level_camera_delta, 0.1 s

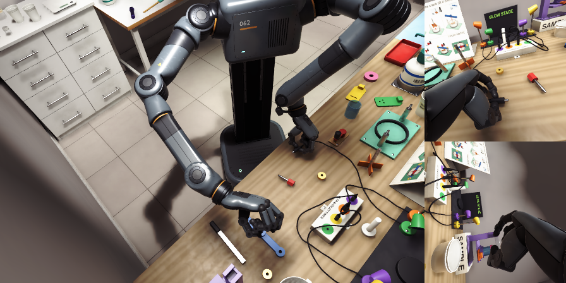R 54 706 225, 31 57 -76, 89 -46 3, 10, tips 17 28 107, 26 65 109, 6 44 75, -13 40 67. L 219 881 590, -27 93 -27, -82 -8 56, 0, tips 17 -33 108, 25 -55 109, 6 -45 63, -14 -43 57. Base. Camera 911, -9 80 59, 99 12 0

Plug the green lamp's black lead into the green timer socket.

R500500500500500500499t500500500i500500500m500500501r500500500 L502468486506509488499t501494498i500505497m500500500r500501500
